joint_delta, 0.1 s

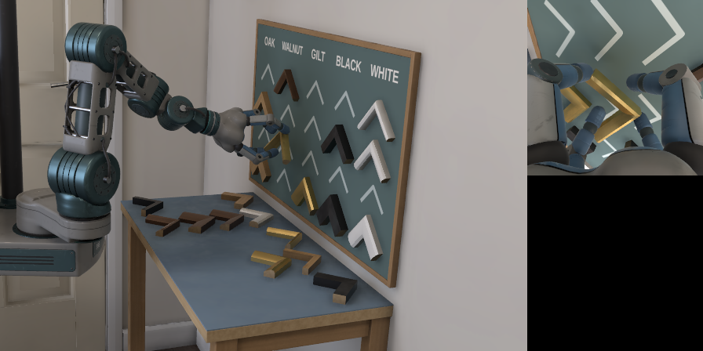R joints 51 -108 1 133 39 -18 72, 581 141 237, 91 30 -29, 42 -60 68, 84, tips 0 -51 157, 33 0 154, 0 53 158, -32 0 154. Torso joints 462. Base. Camera 406 -1628 641, 9 96 -27, 100 -7 5

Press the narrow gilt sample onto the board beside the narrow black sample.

R522547527506498358506485t500512498i499500500m500480496r501500500 B500500500
